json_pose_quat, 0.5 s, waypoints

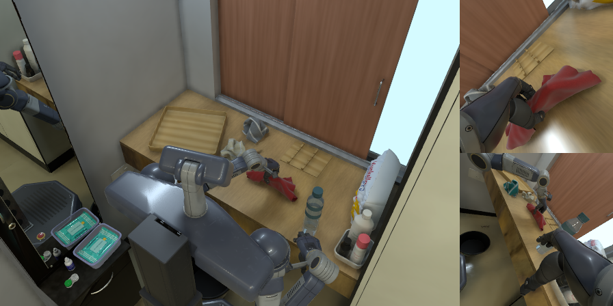R 293 -231 932, 15 15 -98, 71 67 21, 96, tips 15 -12 123, 21 105 125, 4 106 125, -13 107 122, -28 104 102. L 604 88 834, 1 0 -100, -99 14 -1, 19, tips 15 -28 124, 21 -62 125, 4 -62 125, -12 -58 121, -27 -58 109. Base. Camera -453 -498 2235, 55 43 -72, 60 -80 -1
{"right": {"position": [0.293, -0.231, 0.932], "rotation": [0.040, 0.393, 0.913, 0.099], "gripper": 0.096, "thumb": [0.015, -0.012, 0.123], "index": [0.021, 0.105, 0.125], "middle": [0.004, 0.106, 0.125], "ring": [-0.013, 0.107, 0.122], "little": [-0.028, 0.104, 0.102]}, "left": {"position": [0.604, 0.088, 0.834], "rotation": [0.003, -0.655, 0.756, -0.003], "gripper": 0.019, "thumb": [0.015, -0.028, 0.124], "index": [0.021, -0.062, 0.125], "middle": [0.004, -0.062, 0.125], "ring": [-0.012, -0.058, 0.121], "little": [-0.027, -0.058, 0.109]}, "base": [0.000, 0.000, 0.000]}

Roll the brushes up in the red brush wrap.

{"right": {"index": [0.021, 0.106, 0.124], "ring": [-0.013, 0.106, 0.122], "little": [-0.028, 0.105, 0.102]}, "left": {"position": [0.604, 0.087, 0.845], "gripper": 0.017, "thumb": [0.015, -0.029, 0.124], "index": [0.021, -0.060, 0.125], "ring": [-0.012, -0.059, 0.122]}}
